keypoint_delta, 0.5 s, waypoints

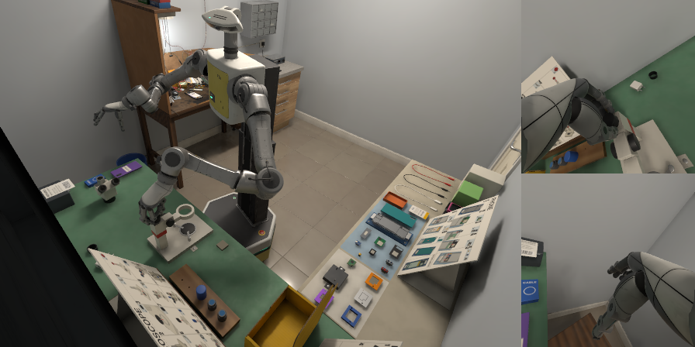R -722 751 1264, -31 94 -16, -94 -32 -10, 104, tips 9 -10 133, 25 112 135, 6 113 135, -11 113 131. L -326 768 686, 0 100 0, 60 0 80, 26, tips 15 -29 134, 26 -71 136, 7 -72 136, -11 -44 71. Base. Camera 956, 4 62 78, 100 -7 0

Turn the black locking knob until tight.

R501500500t500500500i500500500m500500500r500500500 L500501501503499462500500536t502478494i499509497m499512496r500500495
